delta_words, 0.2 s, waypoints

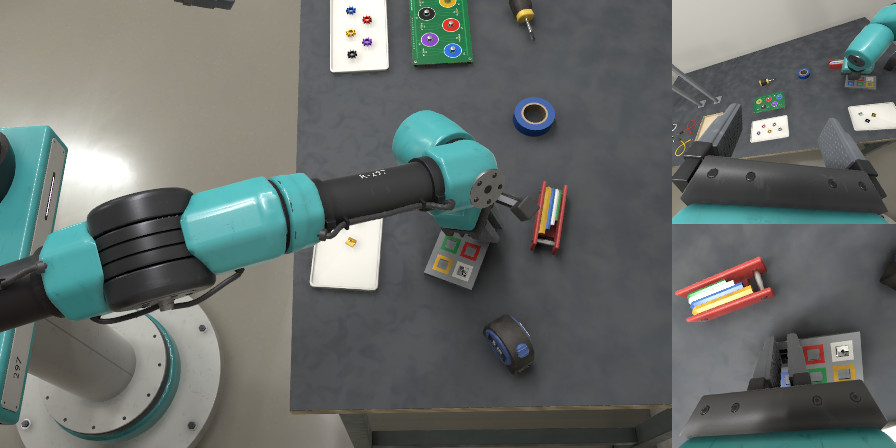R 139 927 424, 43 88 -19, -40 0 -92, 12. L -193 641 681, 92 39 4, -14 42 -90, 94. Camera 958, -8 90 43, 100 9 0

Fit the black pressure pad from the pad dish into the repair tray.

R down 2 close 12 L right 0
